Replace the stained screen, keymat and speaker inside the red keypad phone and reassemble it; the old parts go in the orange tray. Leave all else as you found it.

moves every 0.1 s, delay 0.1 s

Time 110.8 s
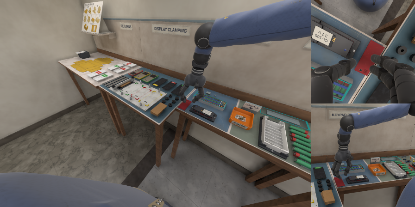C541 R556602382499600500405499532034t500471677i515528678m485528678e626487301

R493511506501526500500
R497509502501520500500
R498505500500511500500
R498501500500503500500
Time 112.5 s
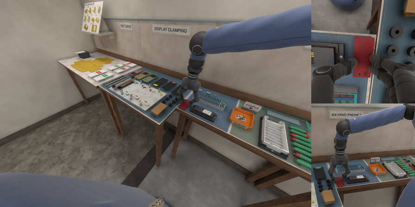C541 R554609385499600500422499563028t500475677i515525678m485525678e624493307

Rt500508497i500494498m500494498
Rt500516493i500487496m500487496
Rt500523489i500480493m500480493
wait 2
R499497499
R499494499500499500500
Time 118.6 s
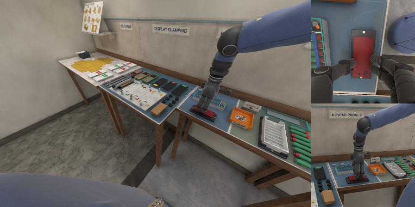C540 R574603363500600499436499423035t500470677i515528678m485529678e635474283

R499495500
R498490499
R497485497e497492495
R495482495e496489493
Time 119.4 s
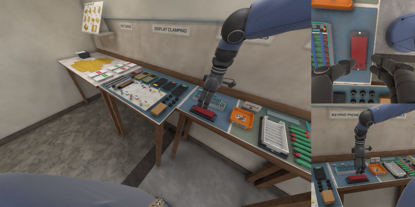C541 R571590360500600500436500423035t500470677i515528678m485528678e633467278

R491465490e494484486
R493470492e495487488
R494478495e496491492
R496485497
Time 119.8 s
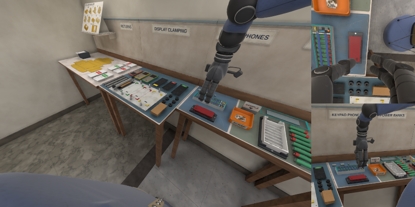C540 R568576357500600500436500423035t500470677i515528678m485528678e631459271

R497493498
hold
hold
hold
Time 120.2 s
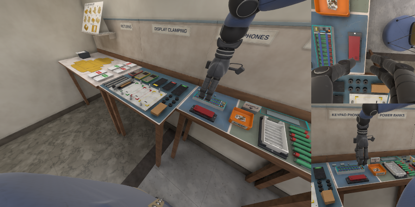C540 R567574356499600500436499423035t500470677i515528678m485528678e630457269

hold
hold
hold
hold
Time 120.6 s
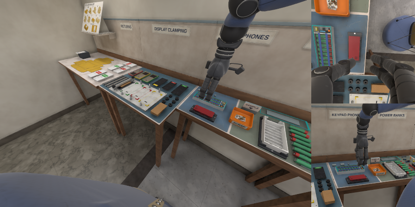C540 R567574356500600499436499423035t500470677i515528678m485528678e630457269

hold
hold
hold
hold
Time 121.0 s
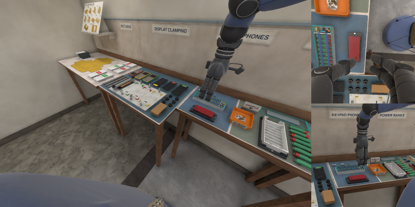C540 R567574356499600499436499423035t500470677i515528678m485528678e630457269

done
